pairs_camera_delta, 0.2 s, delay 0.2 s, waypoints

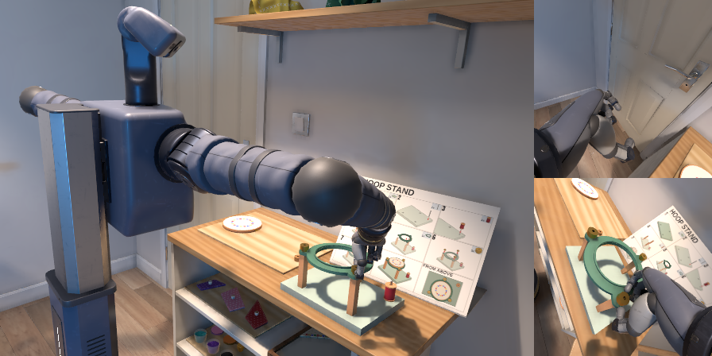R 218 229 971, -4 97 25, 16 -25 96, 18, tips 17 24 106, 17 70 107, 6 44 74, -10 40 66, -22 39 58. L -371 -41 1567, 61 62 49, 44 25 -86, 39, tips 15 -10 115, 15 -84 116, 6 -43 74, -10 -40 66, -21 -39 60. Base. Camera 600, 4 -96 -26

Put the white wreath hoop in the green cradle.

R: position x=-1 y=+0 z=+1 rotation rx=+1.9 ry=-38.8 rz=-10.5 grip=+1 thumb thumb_x=-1 thumb_y=-1 thumb_z=+1 index index_x=+0 index_y=+0 index_z=+0 middle middle_x=-1 middle_y=+0 middle_z=+0 ring ring_x=+0 ring_y=+0 ring_z=+0 little little_x=+0 little_y=+0 little_z=+1 | L: position x=+0 y=+0 z=+0 rotation rx=+0.1 ry=+0.3 rz=+0.0 grip=-1 thumb thumb_x=+0 thumb_y=+0 thumb_z=+0 index index_x=+0 index_y=+0 index_z=+0 middle middle_x=+0 middle_y=+0 middle_z=+0 ring ring_x=+0 ring_y=-1 ring_z=-1 little little_x=+0 little_y=+0 little_z=+0
